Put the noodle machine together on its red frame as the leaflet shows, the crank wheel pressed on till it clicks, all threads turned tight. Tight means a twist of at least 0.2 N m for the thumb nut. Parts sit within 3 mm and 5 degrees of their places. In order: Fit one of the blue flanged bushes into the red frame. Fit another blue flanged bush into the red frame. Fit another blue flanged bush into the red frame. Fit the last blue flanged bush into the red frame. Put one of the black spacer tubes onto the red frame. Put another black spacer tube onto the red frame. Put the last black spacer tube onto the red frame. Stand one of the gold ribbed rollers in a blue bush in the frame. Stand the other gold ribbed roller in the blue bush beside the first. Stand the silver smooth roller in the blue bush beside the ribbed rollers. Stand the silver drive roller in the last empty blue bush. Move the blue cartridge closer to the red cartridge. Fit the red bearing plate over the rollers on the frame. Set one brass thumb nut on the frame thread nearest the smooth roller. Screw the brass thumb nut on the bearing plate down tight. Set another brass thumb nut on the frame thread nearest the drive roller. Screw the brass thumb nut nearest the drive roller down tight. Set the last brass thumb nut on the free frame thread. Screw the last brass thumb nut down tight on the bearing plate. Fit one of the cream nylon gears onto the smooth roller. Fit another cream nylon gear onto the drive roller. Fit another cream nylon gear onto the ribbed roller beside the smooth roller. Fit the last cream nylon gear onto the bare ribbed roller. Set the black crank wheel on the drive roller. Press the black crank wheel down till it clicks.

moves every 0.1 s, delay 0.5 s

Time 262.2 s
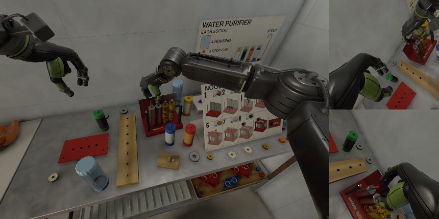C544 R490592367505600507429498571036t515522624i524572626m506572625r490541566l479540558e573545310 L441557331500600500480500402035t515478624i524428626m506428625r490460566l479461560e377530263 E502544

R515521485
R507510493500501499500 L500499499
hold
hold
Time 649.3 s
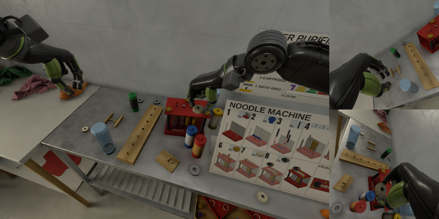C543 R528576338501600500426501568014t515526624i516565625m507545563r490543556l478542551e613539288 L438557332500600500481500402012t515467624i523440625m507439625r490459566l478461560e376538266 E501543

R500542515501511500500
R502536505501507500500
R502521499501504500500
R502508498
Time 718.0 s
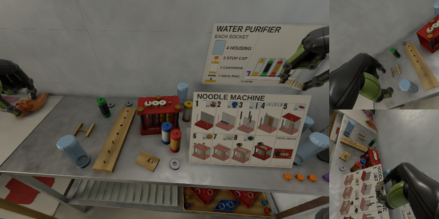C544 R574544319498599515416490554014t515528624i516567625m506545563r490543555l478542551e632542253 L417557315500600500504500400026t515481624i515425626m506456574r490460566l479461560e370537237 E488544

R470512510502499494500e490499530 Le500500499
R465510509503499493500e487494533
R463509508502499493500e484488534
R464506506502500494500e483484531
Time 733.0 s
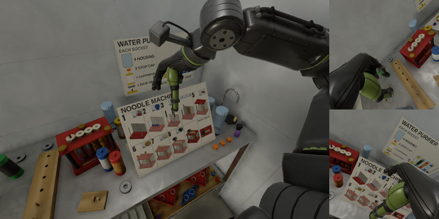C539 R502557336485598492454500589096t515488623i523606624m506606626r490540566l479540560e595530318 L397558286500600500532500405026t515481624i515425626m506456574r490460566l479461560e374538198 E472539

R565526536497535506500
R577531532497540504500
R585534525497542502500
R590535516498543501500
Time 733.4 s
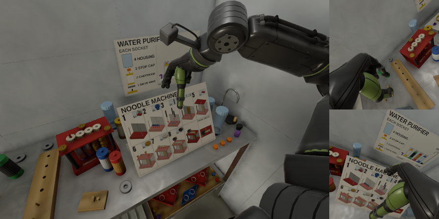C539 R509560344479597493471501596096t515488623i523606624m506606626r490540566l479540560e600535316 L397558286500600500532500405026t515481624i515425626m506456574r490460566l479461560e374538199 E472539

R593533505499543499500
R592529494500542497500
R585523486501537495500e515510459
R574517481501532494500
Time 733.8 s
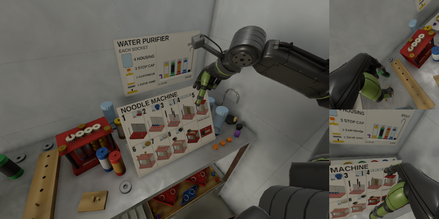C539 R536571360469595501522507597096t515488623i523606624m506606626r490540566l479540560e612550306 L397558286500600500532500405026t515481624i515425626m506456574r490460566l479461560e374538198 E472539

R562512479501527494500
R546507482501521495500
R528504487501513496500
R512501494
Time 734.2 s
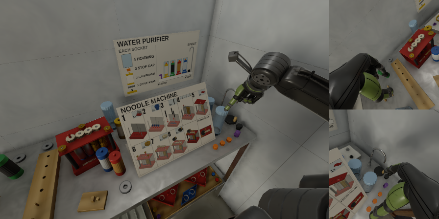C539 R575586364474595517575509565096t515488623i523606624m506606626r490540566l479540560e621561288 L397558286500600500532500405026t515481624i515425626m506456574r490460566l479461560e374538198 E472539

R502499498500501499500
R499499500
R498499500500500500500
R499499500
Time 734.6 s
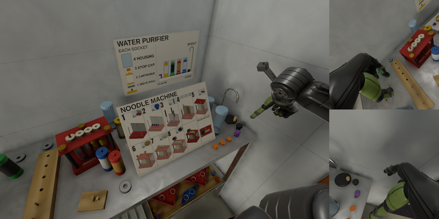C539 R603592356490596526595502530096t515488623i523606624m506606626r490540566l479540560e625562274 L397558286500600500532500405026t515481624i515425626m506456574r490460566l479461560e374538199 E472539

hold
hold
hold
hold
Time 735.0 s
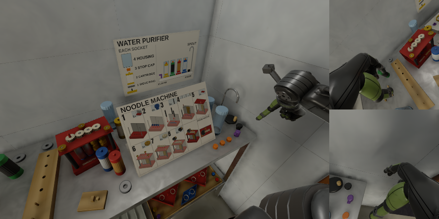C539 R606592355493596526597500525096t515488623i523606624m506606626r490540566l479540560e625562272 L397558286500600500532500405026t515481624i515425626m506456574r490460566l479461560e374538199 E472539

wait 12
R499508504506504501500t500508501i500494501m500495499
R499516508513507502500t500516501i500484501m500488499
R499520509515508503500t500515501m500488500
R499520509515507503500t500512500i500488500m500487501
R499519510510505502500t500513500i500488500m500487500
R499519511505502501500t500514500i500488500m500488500
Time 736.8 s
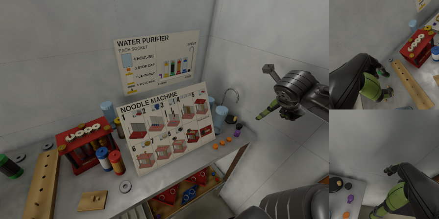C539 R606593355493596527597500525096t515488623i523605624m506606626r490540566l479540560e625562273 L397558286500600500532500405026t515481624i515425626m506456574r490460566l479461560e374538199 E472539

R498519512t500512500i500488500m500488500
R498519511t500510500i500489500m500488500
R499518512t500502500i500495500m500489500
R499518512t500502500i500496500m500495500
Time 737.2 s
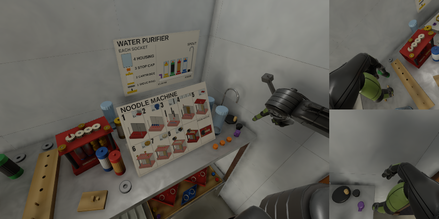C539 R606601360494588547599500514068t515506624i523587625m506590626r490540566l479540560e626563270 L397558286500600500532500405026t515481624i515425626m506456574r490460566l479461560e374538199 E472539

R498517513t500499500i500499500m500500499
R497515514t500509498i500494499m500497499r500500499l500500499
R497513516t500503500i500499500m500499500r500499500l500499500
R496511518t500510498i500495499m500495499r500500499l500500499
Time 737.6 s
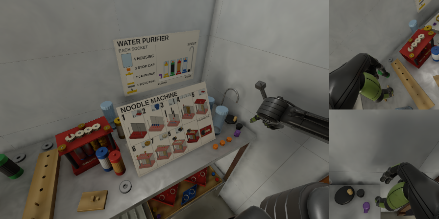C539 R606610365494587550599500513037t515521625i523572625m506574625r490540566l479540560e625562274 L397558286500600500532500405026t515481624i515425626m506456574r490460566l479461560e374538199 E472539

R495508519t500498501i500502501m500500501r500500501l501500500
R494505519
R494505519m500502501
R494505520
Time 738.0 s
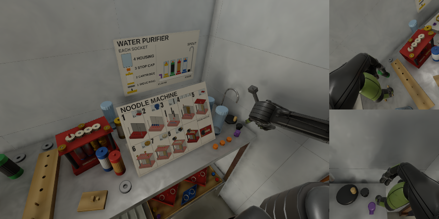C539 R605618372494587550599500513029t515525624i523568625m506570625r490540566l478539559e623560281 L397558286500600500532500405026t515481624i515425626m506456574r490460566l479461560e374538199 E472539

R494504520
R494504519
R494504519
R494504518
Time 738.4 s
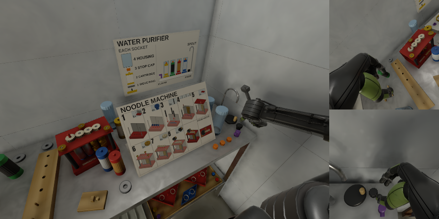C539 R603621380494587550599500513029t515525624i523569626m506569625r490540566l479539559e620559290 L397558286500600500532500405026t515481624i515425626m506456574r490460566l479461560e374538199 E472539

R497502511
hold
hold
hold
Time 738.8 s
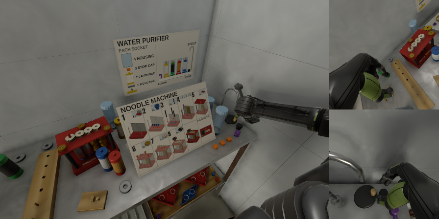C539 R601624389494587550599500513031t515524625i523569626m506570625r490540566l479539559e616558299 L397558286500600500532500405026t515481624i515425626m506456574r490460566l479461560e374538199 E472539

hold
R499498499
R498498499
hold
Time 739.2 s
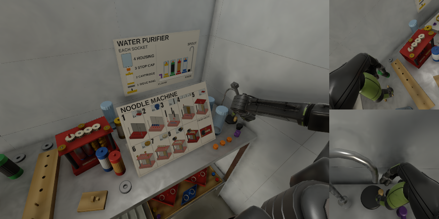C539 R600625393494587549599500513031t515524625i523569626m506570625r490540566l479539559e613557304 L397558286500600500532500405026t515481624i515425626m506456574r490460566l479461560e374538198 E472539

hold
hold
R500504500500500501500
R501511502e496498507
R501514502
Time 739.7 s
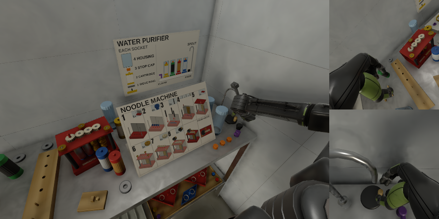C539 R599625393494587550599499513031t515524625i523569626m506570625r490540566l479539559e613557304 L397558286500600500532500405026t515481624i515425626m506456574r490460566l479461560e374538199 E472539

R499513500
R500511498
R500507498
R500504498
R499502499
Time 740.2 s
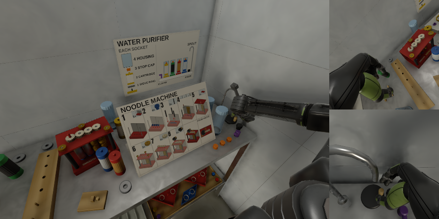C539 R600628394493587550599500513031t515524625i523569626m506570625r490540566l479539559e612557306 L397558286500600500532500405026t515481624i515425626m506456574r490460566l479461560e374538199 E472539

hold
hold
hold
R502498499t500507500i500493500m500495500
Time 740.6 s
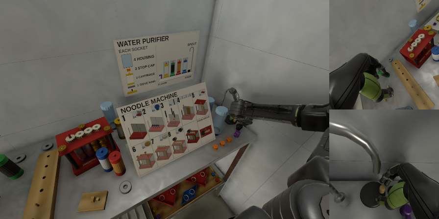C539 R600633394493587550599500513031t515524625i523569626m506570625r490540566l479539559e610558308 L397559286500600500532500405026t515481624i515425626m506456574r490460566l479461560e374538198 E472539

R504498499
Rt500506500i500493500m500495500
Rt500505500i500493500m500494500
Rt500505500i500494500m500495500
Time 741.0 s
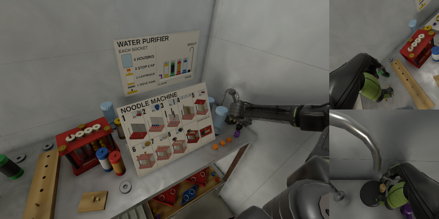C539 R599634394493587550599500513031t515524625i523569626m506570625r490540566l479539559e610558308 L397558286500600500532500405026t515481624i515425626m506456574r490460566l479461560e374538198 E472539

Rt500505500m500494500
Rt500505498i500495498m500498499r500500499
Rt501514495i499491497m500495497r500500497l500500498
Rt502521491i498488495m500492495
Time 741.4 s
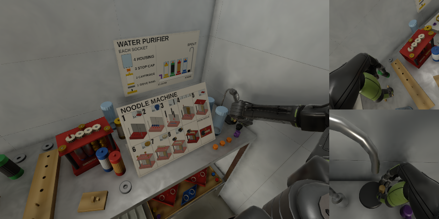C539 R601634394493587550599500513018t515531625i523562626m506564626r490540566l479539559e610558308 L397558286500600500532500405026t515481624i515425626m506456574r490460566l479461560e374538198 E472539

Rr500500497l500500497
Rt503522492i497487495m499491496r500500497
Rt503522491r500500497l501501498
R500497499m499490496r500500497l501501498
